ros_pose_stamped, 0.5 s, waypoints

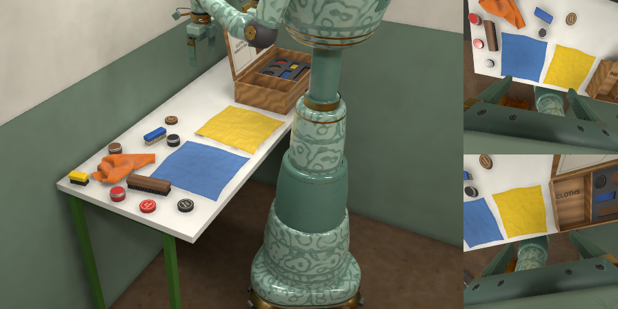R 318 -142 349, 0 0 -100, 0 -100 0, 110. L 376 166 383, 0 0 -100, 0 -100 0, 110. Base. Camera -459 1504 1075, 39 -72 -57, -88 -48 0
right_pose: {position: {x: 0.3180, y: -0.1416, z: 0.3491}, orientation: {x: -1.000, y: 0.000, z: 0.000, w: 0.000}}
right_gripper: {position: 0.1100}
left_pose: {position: {x: 0.3760, y: 0.1663, z: 0.3828}, orientation: {x: -1.000, y: 0.000, z: 0.000, w: 0.000}}
left_gripper: {position: 0.1100}
base: {forward: 0.0000, left: 0.0000, turn_left: 0.000}

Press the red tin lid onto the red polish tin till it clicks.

right_pose: {position: {x: 0.3182, y: -0.1419, z: 0.3490}, orientation: {x: -1.000, y: 0.000, z: 0.000, w: 0.000}}
left_pose: {position: {x: 0.3764, y: 0.1662, z: 0.3827}, orientation: {x: -1.000, y: 0.000, z: 0.000, w: 0.000}}
base: {forward: 0.0000, left: 0.0831, turn_left: 0.000}
